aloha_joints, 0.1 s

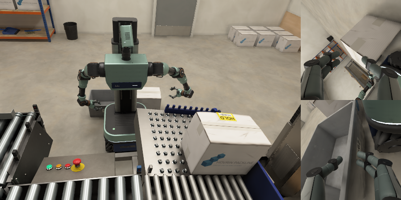R joints -58 21 59 80 -63 -57, -272 -263 173, -40 68 -62, 88 9 -46, 34, tips 0 -29 145, 12 23 146, -12 21 146. L joints -58 46 46 -94 86 -68, -294 495 308, -67 -62 -41, 69 -32 -64, 53, tips 0 35 146, 12 -35 146, -12 -35 147. Torso joints 263. Camera 1452 -63 1613, -77 15 -62, 14 99 7
[-1.012, 0.799, 0.801, -1.648, 1.505, -1.183, 0.42, 0.000, 0.035, 0.146, 0.012, -0.035, 0.146, -0.012, -0.035, 0.147, -1.004, 0.370, 1.023, 1.389, -1.095, -0.999, 0.27, 0.000, -0.029, 0.145, 0.012, 0.023, 0.146, -0.012, 0.021, 0.146, 0.263]

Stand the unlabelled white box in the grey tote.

[-1.012, 0.799, 0.800, -1.648, 1.505, -1.183, 0.43, 0.000, 0.037, 0.146, 0.012, -0.037, 0.146, -0.012, -0.036, 0.147, -1.008, 0.372, 1.028, 1.391, -1.096, -0.997, 0.28, 0.000, -0.029, 0.145, 0.012, 0.027, 0.146, -0.012, 0.027, 0.147, 0.263]
